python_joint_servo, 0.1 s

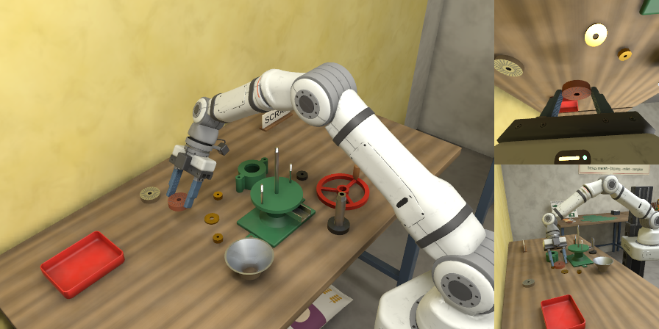R joints 72 52 71 39 65 68, 385 -590 910, 53 21 -82, -34 94 1, 55. Torso joints 481. Base. Camera 644 321 1709, -35 -72 -60, -88 46 -3
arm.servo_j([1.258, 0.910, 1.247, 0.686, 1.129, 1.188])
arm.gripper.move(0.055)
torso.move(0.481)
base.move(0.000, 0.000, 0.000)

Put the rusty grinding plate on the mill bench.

arm.servo_j([1.238, 1.011, 1.179, 0.707, 1.087, 1.177])
arm.gripper.move(0.046)
